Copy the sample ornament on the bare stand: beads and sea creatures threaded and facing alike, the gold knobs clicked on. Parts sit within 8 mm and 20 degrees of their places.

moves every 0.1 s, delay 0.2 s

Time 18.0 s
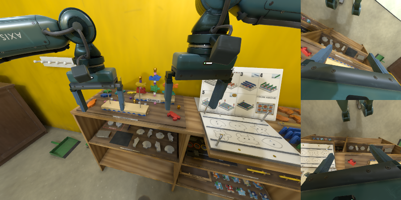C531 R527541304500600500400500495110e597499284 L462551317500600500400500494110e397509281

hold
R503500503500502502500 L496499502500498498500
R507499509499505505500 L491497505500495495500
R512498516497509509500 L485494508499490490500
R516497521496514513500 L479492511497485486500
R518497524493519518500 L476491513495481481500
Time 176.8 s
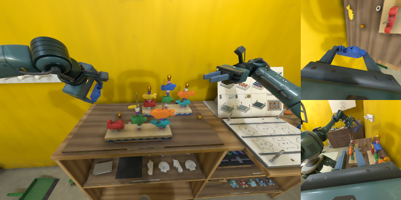C531 R559536350403516480480501598027e613549290 L442549347493574567481565426081e383516269

L513470489508476475500
L514473490508477475500
L517478491508478474500e508487500
L520483492508478474500
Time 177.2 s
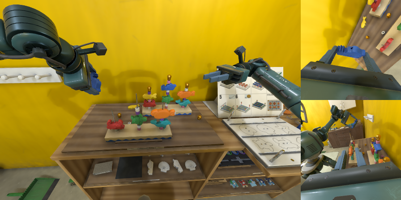C531 R559536350403516480480501598027e613549290 L447536342493568573530571436081e384512268

L523489493508478473500
L527494495508479472500
L532501496507480472500
L536506497507481472500
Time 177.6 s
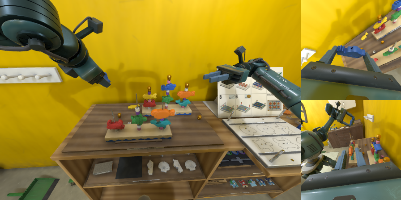C531 R559536350403516480480501598027e613549290 L456530339494561579572558461081e388507269

L541512498507481472500
L543517499507482473500e536494527
L542517500506486476500e537496525
L536515500505489481500
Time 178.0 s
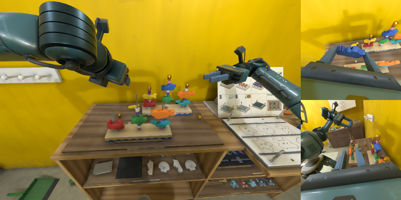C531 R559536350403516480480501598027e613549290 L472533338494555583596526489081e398504278

L527511500503492487500
L518507499502495492500
L509503500501498496500
hold
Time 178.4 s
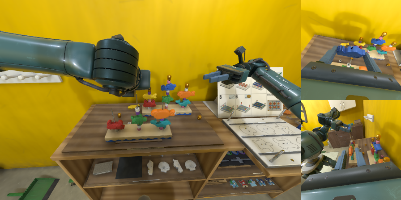C531 R559537350403516480480501598027e613549290 L486539338494551586600503505081e412504288

L500500500
hold
hold
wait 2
L500500499500500499500
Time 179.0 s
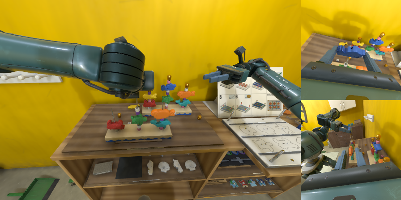C531 R559537350403516480480501598027e613549290 L487539338495550586600501506081e415504289

L499501497
L499502495
L500502494
L500503494
L500504495500500499500
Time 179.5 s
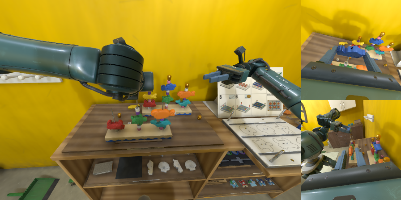C531 R559537350403516480480501598027e613549290 L487540336495551586600500506081e414504289

L500504497
L500505499
L500506499
L500506500
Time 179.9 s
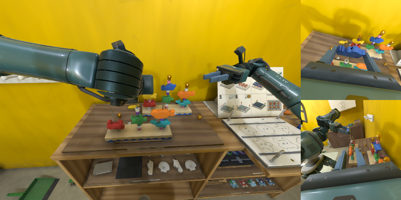C531 R559537350403516480480501598027e613549290 L487541334496551586600499506081e414504289

L500506500
L500506500
L500504500
hold
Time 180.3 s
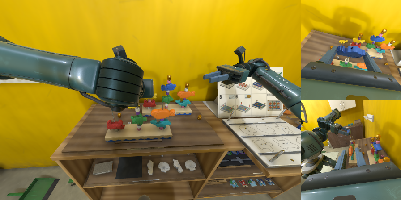C531 R559537350403516480480501598027e613549290 L487544334496551586600499506081e414505290

hold
L501506500
L501512500
L500516500499500500500
L500517500e503504503
